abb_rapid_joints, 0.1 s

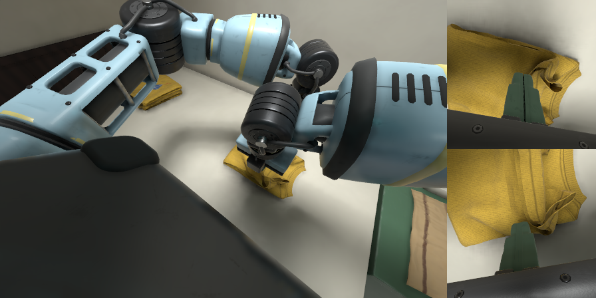R joints 139 -3 -101 102 -92 80 -76, 425 90 85, 26 -1 -97, 0 -100 1, 0. L joints 135 23 -103 87 -77 82 61, 554 92 84, -2 -2 -100, -1 -100 2, 0. Torso joints 316. Base. Head 38 53. Camera 201 45 428, 48 37 -80, 61 -79 0
T_ROB_R: MoveAbsJ [138.7,-2.6,-100.7,101.5,-91.5,79.9,-76.0], vmax, fine, tool0;
T_ROB_R: g_MoveTo 0.0;
T_ROB_L: MoveAbsJ [134.8,22.6,-103.0,87.1,-76.9,81.9,61.5], vmax, fine, tool0;
T_ROB_L: g_MoveTo 0.0;
Set_torso [315.6];
Set_base [0.0,0.0,0.0];
Set_head [37.8,53.0];

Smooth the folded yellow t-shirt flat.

T_ROB_R: MoveAbsJ [138.0,-7.0,-101.7,96.4,-90.8,81.3,-77.3], vmax, fine, tool0;
T_ROB_R: g_MoveTo 2.0;
T_ROB_L: MoveAbsJ [133.7,26.2,-102.7,89.1,-77.2,80.2,59.9], vmax, fine, tool0;
T_ROB_L: g_MoveTo 4.8;
Set_base [0.0,0.2,0.0];
